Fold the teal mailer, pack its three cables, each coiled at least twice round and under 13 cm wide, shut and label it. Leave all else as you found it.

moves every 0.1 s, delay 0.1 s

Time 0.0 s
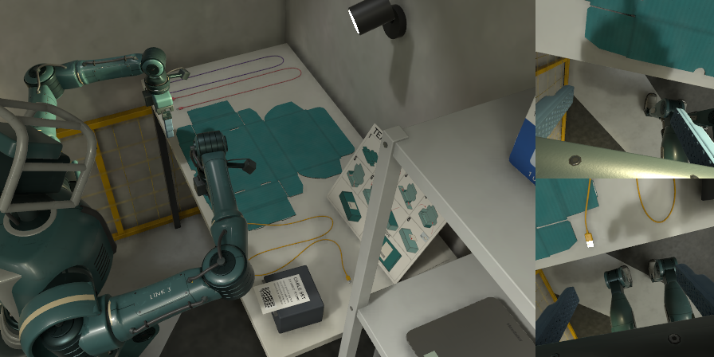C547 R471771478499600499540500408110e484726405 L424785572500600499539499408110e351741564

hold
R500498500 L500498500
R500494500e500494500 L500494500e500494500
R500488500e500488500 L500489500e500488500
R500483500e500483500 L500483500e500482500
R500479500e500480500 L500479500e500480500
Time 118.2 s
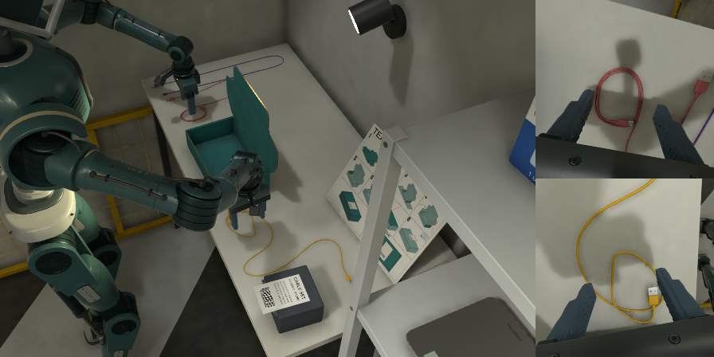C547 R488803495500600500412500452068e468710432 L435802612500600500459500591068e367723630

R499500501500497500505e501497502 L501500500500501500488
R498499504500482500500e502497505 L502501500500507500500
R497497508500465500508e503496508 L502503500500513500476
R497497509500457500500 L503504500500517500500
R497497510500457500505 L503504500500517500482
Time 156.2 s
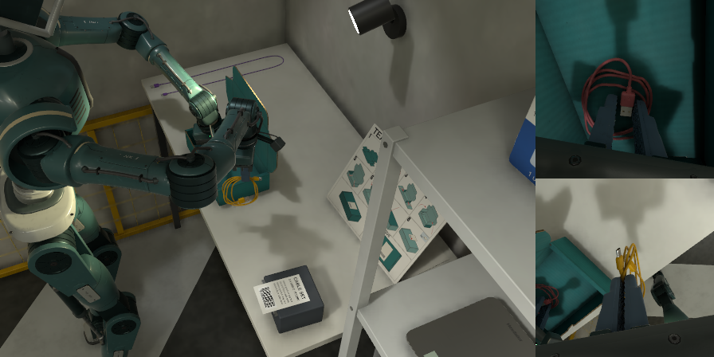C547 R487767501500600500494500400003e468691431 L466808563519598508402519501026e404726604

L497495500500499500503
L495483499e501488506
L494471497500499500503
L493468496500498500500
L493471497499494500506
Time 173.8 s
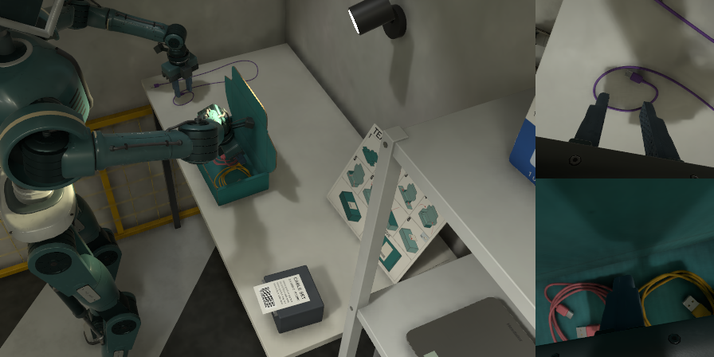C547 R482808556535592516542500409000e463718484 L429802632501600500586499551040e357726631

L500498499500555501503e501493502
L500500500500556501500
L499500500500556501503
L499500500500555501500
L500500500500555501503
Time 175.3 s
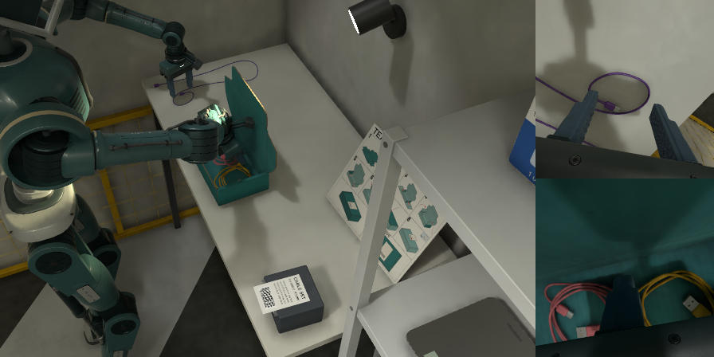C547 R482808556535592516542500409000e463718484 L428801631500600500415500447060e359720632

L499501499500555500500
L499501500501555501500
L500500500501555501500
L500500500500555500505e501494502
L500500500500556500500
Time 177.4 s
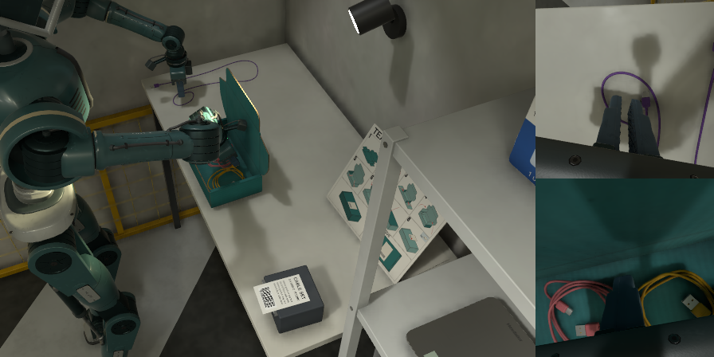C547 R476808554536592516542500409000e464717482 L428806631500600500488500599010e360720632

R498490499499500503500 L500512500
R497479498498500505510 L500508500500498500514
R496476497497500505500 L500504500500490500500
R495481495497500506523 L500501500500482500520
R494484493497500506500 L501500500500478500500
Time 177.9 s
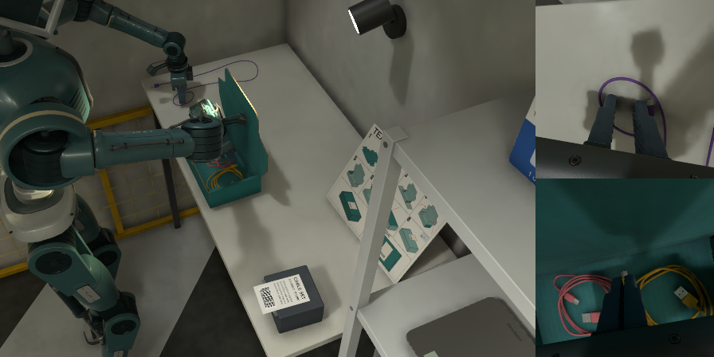C547 R475801552530595513542500409011e467711479 L428810631500600500479500598028e361722632

R494485492497500506521 L501500500500477500516
R494486492497500506500e504487493 L500500500500476500500
R493486493497500507518 L500500501500474500500e501499500
R493486492497500507500 L500500501500464499500
R494486492498500506518 L501500500500453499500
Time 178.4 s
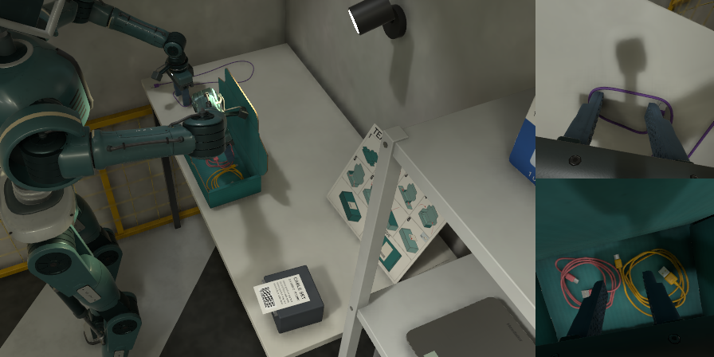C547 R471792548518598508542500409049e469705476 L428810631500600500437500578048e361722631

R494487492497500506500 L500501500500447500500
R494485492497500507518 L501500501500446500500e501503499
R493485492497500507500 L501501501500445500500
R493486492497500506518 L501500500500445499500
R494486492497500506500 L500500500500446499500e500501500
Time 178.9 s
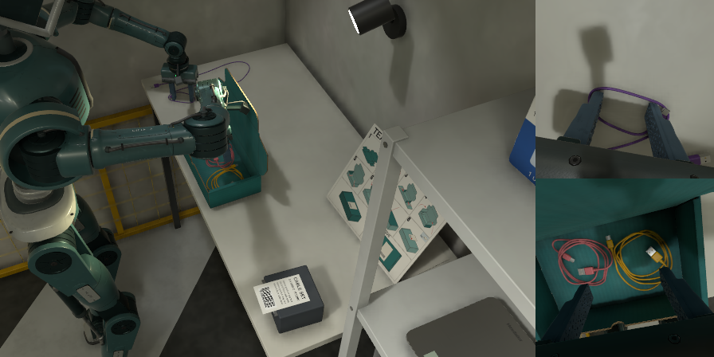C547 R468784544506600503542500409081e470702472 L429810631500600500401500489048e361725631

R494487493497500506500 L500500501500446500500
R496492496 L501500501500446500500
L501500500500445499500
L501500500500445499500
R500500500 L501500500500446499500e500503499
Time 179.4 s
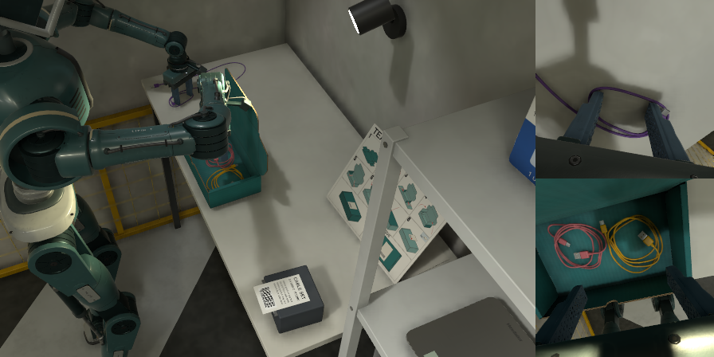C547 R466780541500600500542500409090e470700470 L429810631500600500457500410048e360726630

L501501500500446500500
L501500500500446500500
L501500500500446499497e500501500
L501501501500445499500
L501500501500445499503
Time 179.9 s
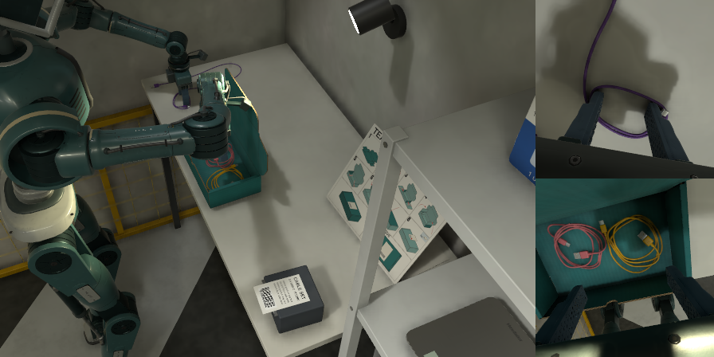C547 R466780541500600500542500409090e470701470 L429810631500600500554500416045e360727630

L500500500500446499500
L500500499500446499500
L500500499499446500500
L500501500499445500500e500502499
L500501501500445500500
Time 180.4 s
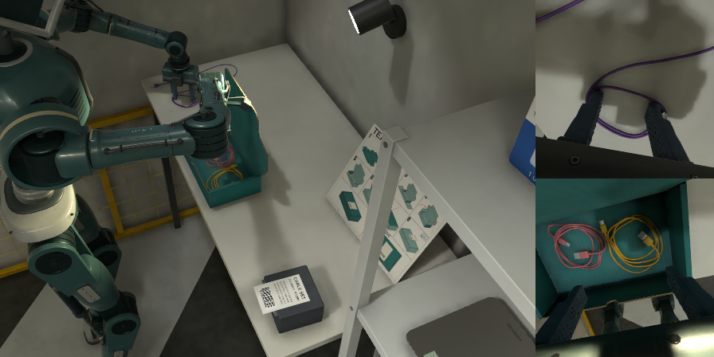C547 R466780541500600500542500409090e470700470 L430810631500600500600500502048e360730629

L500500500500446499500
L500500499500446499500
L500500500500445499500
L500500500500450500490e500502499
L500500500500476500490
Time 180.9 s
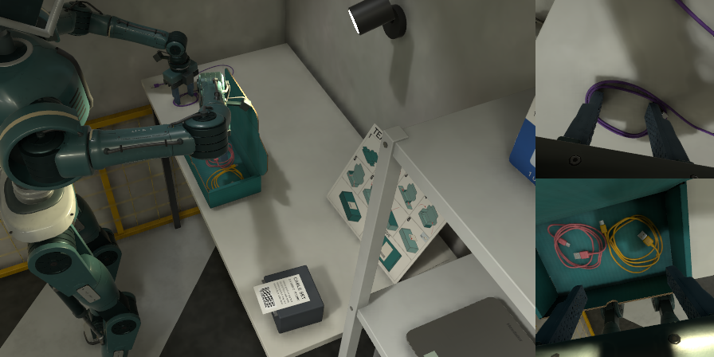C547 R466780541500600500542500409090e470700470 L429810632500600500551500586048e359732628

L500497500500504500490
L500489500500518500496
L500481500500524500500
L500481500500537500500
L499485500500549501505
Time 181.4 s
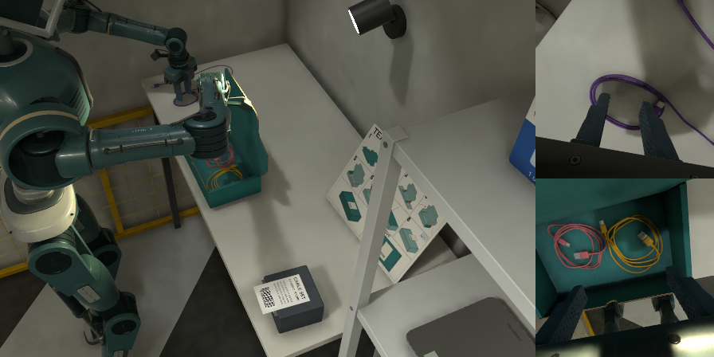C547 R466780541500600500542500409090e470700470 L430805632501600500565500576034e358729630

L499492500500554501500
L499497499500555500504e500493503
L500500499500556500500
L500500500500556500503
L499500500500555501500
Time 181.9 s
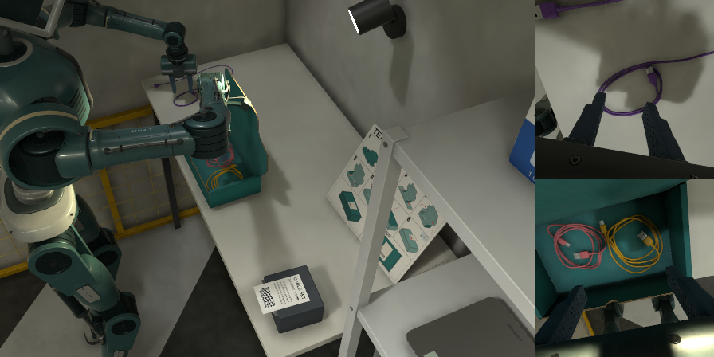C547 R466780541500600500542500409090e470701470 L429802631500600500599500485046e357726631

L499500500500555501500
L499500499500555500500e501494502
L499500499500556500505
L499500500500555500500
L499500499500555501503
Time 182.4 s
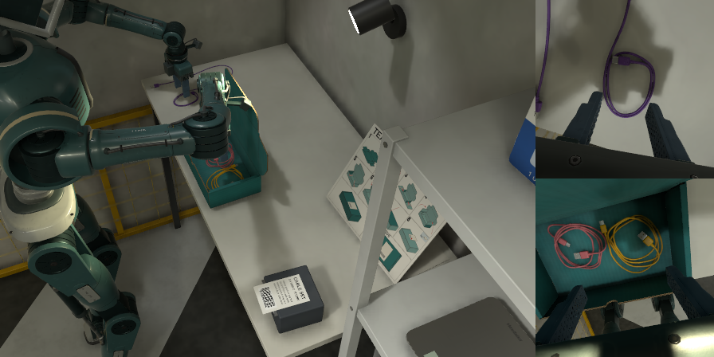C547 R466780541500600500542500409090e470700470 L429802631500600499537499407051e358724632

L500500500501556501500
L500500499500556500503
L499500499500556500500
L499500500500555501503e501493502
L499500500500555501500
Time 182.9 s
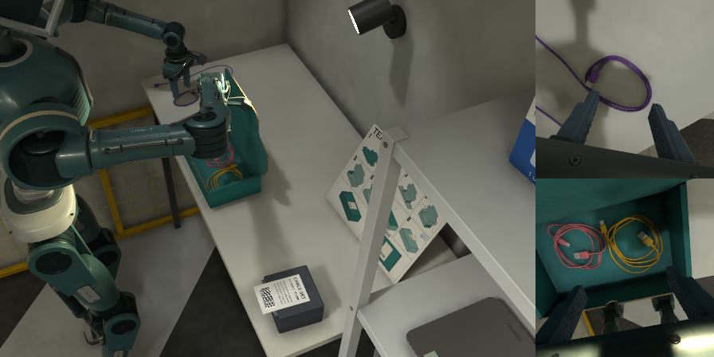C547 R466780541500600500542500409090e470701470 L428802631500600500438500421060e358722632

L500499500500555500503
L499500499500555500500
L499500500501556500500
L499500500501555501500
L500500500500555501505
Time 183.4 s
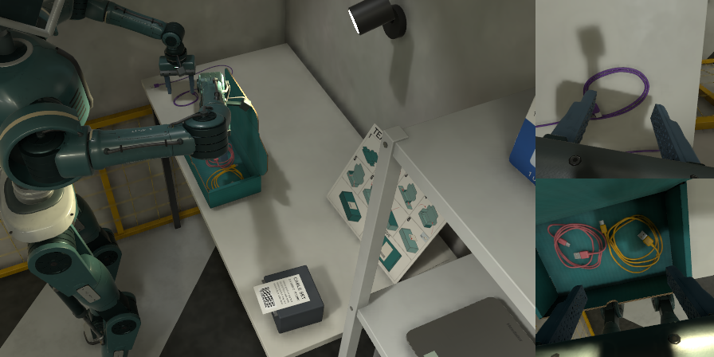C547 R466780541500600500542500409090e470701470 L428802630500600500401500513063e358721633

L500500499500556501500e501495501
L499500499500552500500
L500500500500532500500
hold
L500500500500502500500
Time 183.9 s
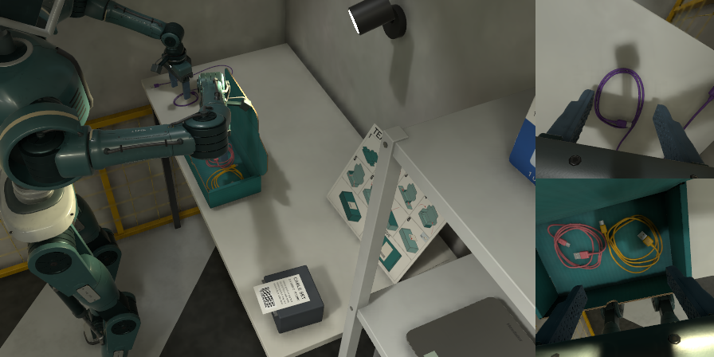C547 R466780541500600500542500409090e470700470 L428802630500600500441500581068e358719633

hold
hold
R504509504502500496486 L501502501500507500488
R507518509504500492472 L503503502500514500475
R508522511504500491500 L504504502500517500500
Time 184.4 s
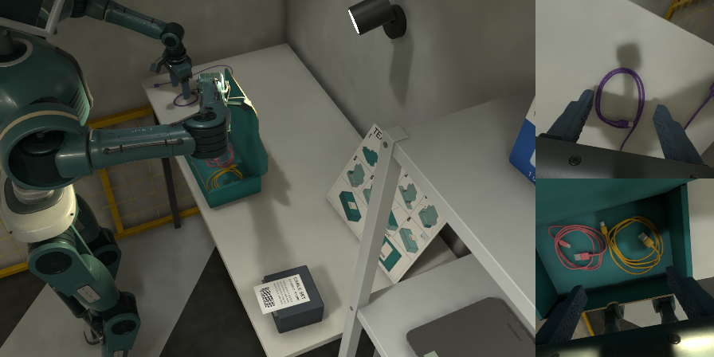C547 R467783543504600502542500409083e470702472 L428802630500600500447500585062e359720633

R508521511504500490469 L505504502500517500472
R508521510505500490500 L505504501500517501500
R508520510505500490473 L504504502500517501477
R508521510504500490500e496508510 L504504502500517500500
R508520511504500490477 L504505502500516500500
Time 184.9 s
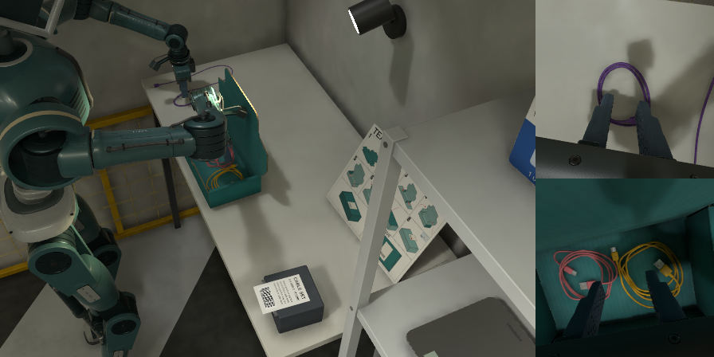C547 R471794548522597510542500409038e468708477 L430804632500600500477500597018e362721632

R507520510505500491500 L502510501500510500500
R508519509504500491493 L500514500500503500503
R508517506502500494500 L500512500
R507514505 L501508500500498499517
R506513503 L500504500500490500500
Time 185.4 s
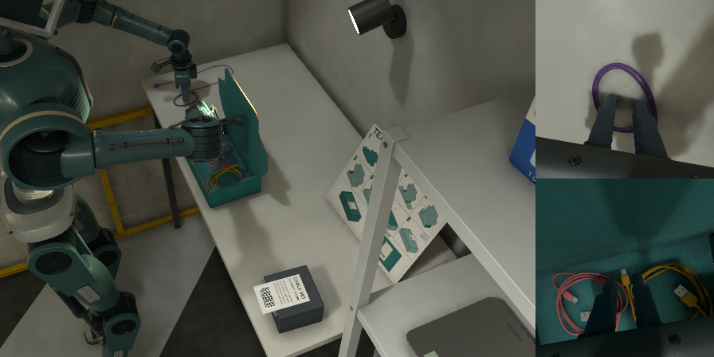C547 R475804553535592515541499409018e465715481 L431810632500600500489500599024e364723631

R505512502 L499501500500482500519
R502511501 L499501501500477500500e500497501
R500508501500500500491 L498501501500474500500
R500505500 L498501500500463500500
R500504499500500500485 L499500500500451499500
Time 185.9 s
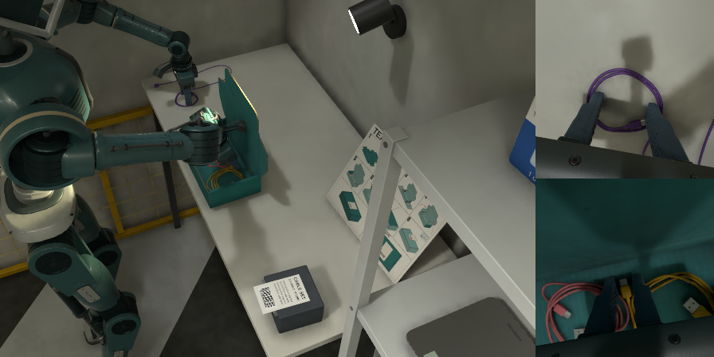C547 R477809554536592516542499409011e464718482 L431810632500600500451500587048e364723631

L500500500500445499500
L500500500500444500500
L500500499500444500500
L500501499500444499500e499501500
Re499499503 L500500500500443499500
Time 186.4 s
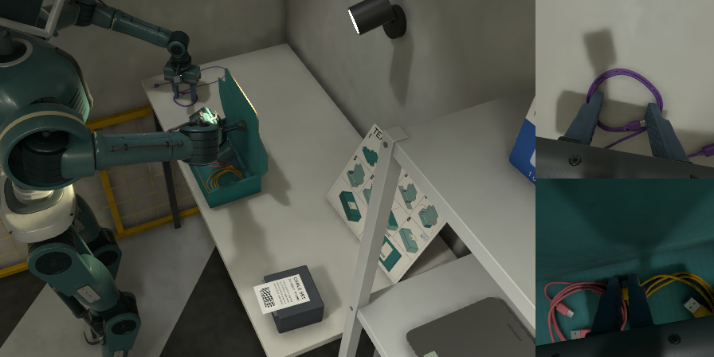C547 R477809554536592516542500409009e464718482 L430810632500600500400500503048e362725630

L500500501500444499500
R500500498500502501500 L500501500499444500500
R499495497501504501500 L499501499499444500500
R499491498502504501500 L499500499500444500500
R499490499502504501500 L499500500501444499500
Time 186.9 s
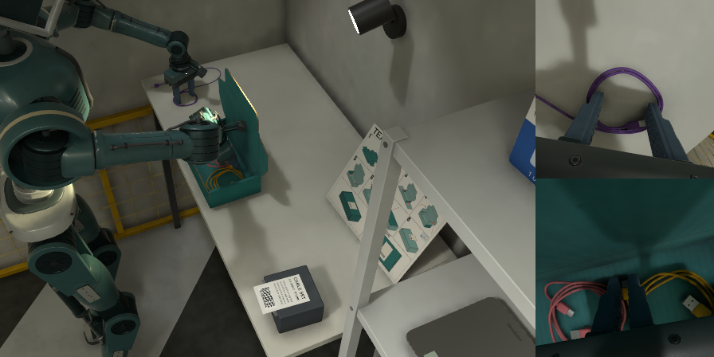C547 R477808553536592516538501408009e465716481 L430810632500600500447499415048e361727630

R500494499 L500500500500443499500
L499500500500443499500e498501500
R500499500 L499501500500444500500
L500500500500444499500
L500500500500443499500
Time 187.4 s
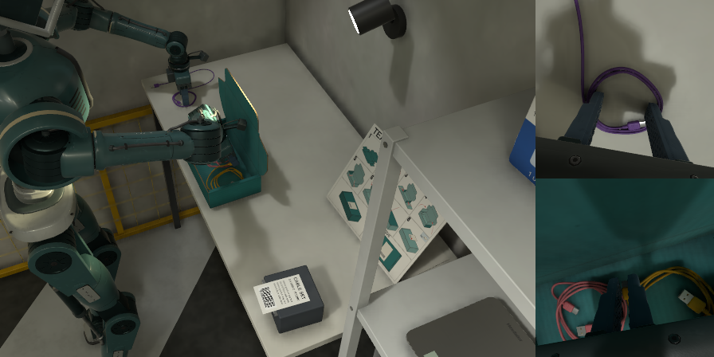C547 R476806553535592516536502407009e465715481 L430810632500600500548500412048e360729629

L499501500500443500500e498503499
L500500500500444500500
L500500500500444499500
L500501500500444499500
L500500500500444499500e499503499
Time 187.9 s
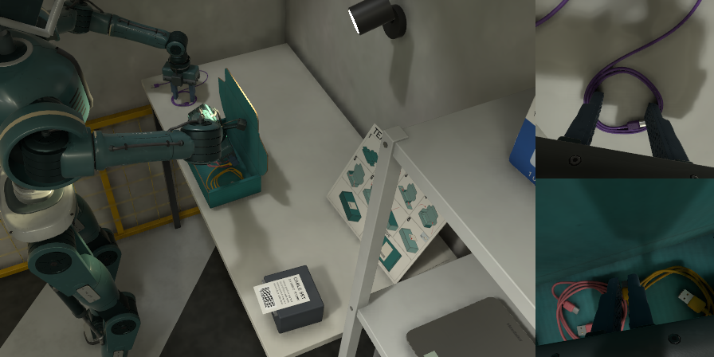C547 R477806553535592516536502407009e465715481 L429810632500600500600500499048e359731628

L500500499500444499500
L500501499500444499500
L500501500500443500500
L500501499500449500490e500502499
L501500499500475499490
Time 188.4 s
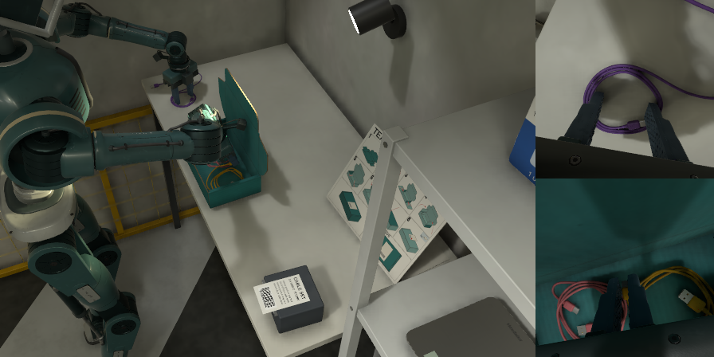C547 R476806553535592516536502407009e465715481 L429810632500600500551500586048e358733627

L501497500500503499490
L501489501500518500496
L500481500500525500500
L499481500500537500503
L499485500500548501506
